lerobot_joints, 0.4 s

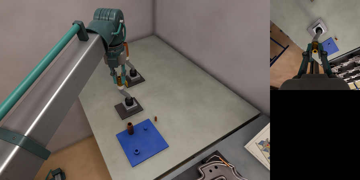R joints 77 98 252 252 0 -98 167, 263 -931 190, 0 0 -100, -90 -43 0, 17. Torso joints 680. Base. Camera -78 -559 623, 42 -57 -71, -84 -53 -7
{"j1.pos": 77.1, "j2.pos": 97.9, "j3.pos": 251.6, "j4.pos": 252.3, "j5.pos": -0.2, "j6.pos": -97.8, "j7.pos": 167.2, "grip.pos": 18, "t1.pos": 680.0, "forward.pos": 0.0, "left.pos": 0.0, "turn_left.pos": 0.0}

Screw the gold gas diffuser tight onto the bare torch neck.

{"j1.pos": 77.1, "j2.pos": 97.9, "j3.pos": 251.5, "j4.pos": 252.2, "j5.pos": -0.2, "j6.pos": -97.8, "j7.pos": 150.1, "grip.pos": 32, "t1.pos": 680.0, "forward.pos": 0.0, "left.pos": 0.0, "turn_left.pos": 0.0}
